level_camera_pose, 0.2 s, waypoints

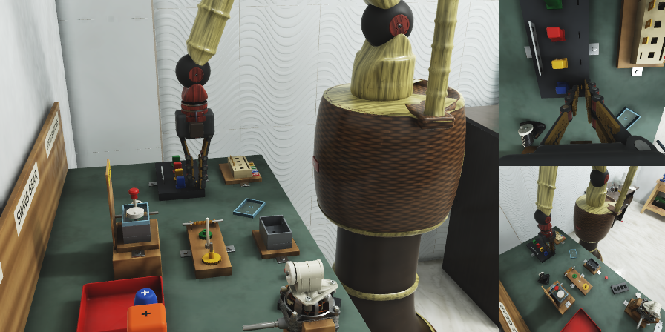R -135 562 1273, -1 100 0, 98 1 20, 13. Camera 605, 0 38 92, 100 0 0
R466640568499600500598501520013

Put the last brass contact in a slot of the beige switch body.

R466640568499600500598501520000
